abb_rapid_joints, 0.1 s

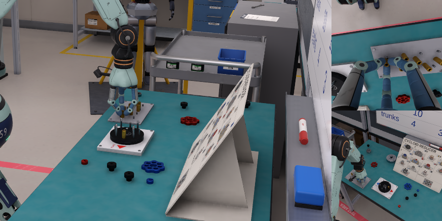R joints -28 29 115 -8 29 -23, 374 210 30, 0 0 -100, 54 84 1, 7, tips 0 -12 146, 10 6 146, -10 6 147. Torso joints 262. Base. Camera 957 -1376 656, -25 90 -34, 96 28 5
MoveAbsJ [-27.6,28.7,114.6,-7.8,29.0,-23.1], vmax, fine, tool0;
g_MoveTo 7.1;
Set_thumb [0.0,-11.7,146.0];
Set_index [9.9,5.7,146.4];
Set_middle [-10.1,5.8,146.7];
Set_torso [262.0];
Set_base [0.0,0.0,0.0];

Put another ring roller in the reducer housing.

MoveAbsJ [-27.5,27.0,114.6,-7.4,30.7,-24.0], vmax, fine, tool0;
g_MoveTo 0.0;
Set_thumb [0.0,-5.1,142.8];
Set_index [1.2,0.9,141.3];
Set_middle [0.2,-0.2,140.9];
